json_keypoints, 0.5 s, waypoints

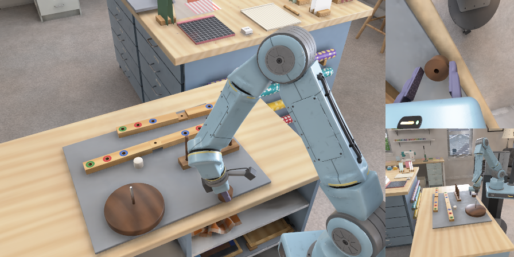R 313 -222 41, -34 0 -94, -3 100 1, 54. Base. Camera 458 428 882, -6 -75 -66, -100 9 -1
{"arm": {"points": [353.9, -222.3, 154.2, 314.0, -259.1, 40.9, 312.1, -185.1, 41.8]}, "base": [0.0, 0.0, 0.000]}

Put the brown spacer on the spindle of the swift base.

{"arm": {"points": [352.6, -222.1, 148.0, 313.2, -240.2, 34.8, 312.5, -206.1, 34.8]}}
